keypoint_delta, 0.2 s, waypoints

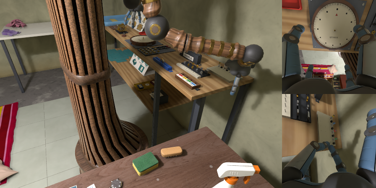R 529 450 944, 23 60 76, 97 -5 -25, 0, tips 0 -9 179, 139 0 163, 0 9 179, -139 0 163. L -37 375 1723, 0 100 0, 96 0 -27, 195, tips 0 110 179, 110 0 179, 0 -110 179, -110 0 179. Base. Camera 1447, 0 55 84, 100 0 0

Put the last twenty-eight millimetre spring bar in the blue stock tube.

R507484516489526479489526481t500502499i501500499m500499499r499500499 L500500500 B500500500
